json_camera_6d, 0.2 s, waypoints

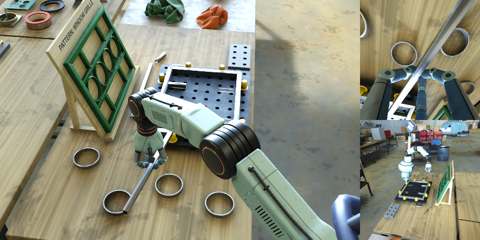R -96 141 1314, 1 75 66, -94 -23 26, 9, tips 0 -17 145, 5 8 140, -5 8 141. Base. Camera 1098, -1 -75 -67
{"arm": {"position": [-0.096, 0.141, 1.314], "rotation": [-0.348, 0.623, -0.700, -0.938, -0.227, 0.264], "gripper": 0.009, "thumb": [0.000, -0.017, 0.145], "index": [0.005, 0.008, 0.140], "middle": [-0.005, 0.008, 0.141]}, "base": [0.000, 0.000, 0.000]}

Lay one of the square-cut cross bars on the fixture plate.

{"arm": {"position": [-0.095, 0.140, 1.313], "rotation": [-0.348, 0.623, -0.700, -0.938, -0.227, 0.263], "gripper": 0.022, "thumb": [0.000, 0.012, 0.125], "index": [-0.018, -0.011, 0.117], "middle": [0.020, -0.011, 0.117]}, "base": [-0.042, -0.028, 0.000]}
